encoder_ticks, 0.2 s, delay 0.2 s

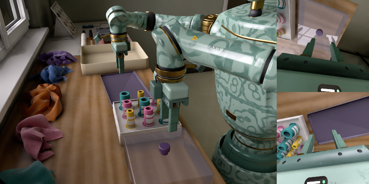R joints 105 55 -76 103 -135 130 6, 530 -292 161, 0 -1 -100, -9 -100 1, 53. L joints 124 40 -95 98 144 -115 92, 538 185 198, -1 -1 -100, 9 100 -1, 45. Torso joints 183. Base. Camera 774 638 552, -29 -83 -47, -94 34 -2
3242,2674,1187,3223,514,3524,2121,53,3461,2498,965,3169,3682,737,3096,45,183,0,0,2048

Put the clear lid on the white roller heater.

3273,2768,1164,3210,523,3531,2013,53,3359,2486,968,3193,3552,814,3054,45,183,0,0,2048
